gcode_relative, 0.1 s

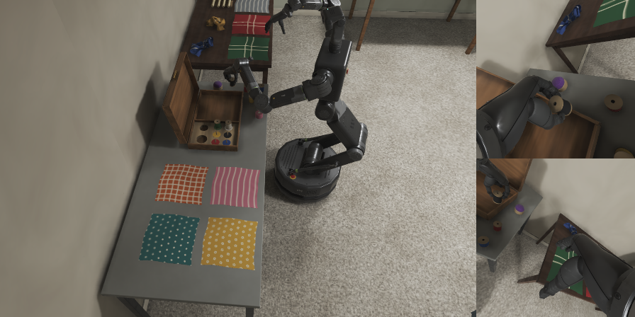R 421 -302 1122, 0 1 -100, 98 17 0, 96, tips 15 -12 123, 21 106 124, 4 106 125, -13 107 122, -28 104 102. L 603 56 937, 0 0 -100, -90 43 0, 29, tips 15 -23 124, 24 -69 125, 6 -66 125, -10 -43 56, -22 -42 51. Base. Camera -55 1702 2336, 22 -58 -78, -94 -34 -2

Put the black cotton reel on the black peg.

T2 G91 G1 X-4.6 Y15.6 Z0.2 A0.0 B0.0 C0.0 S14.4
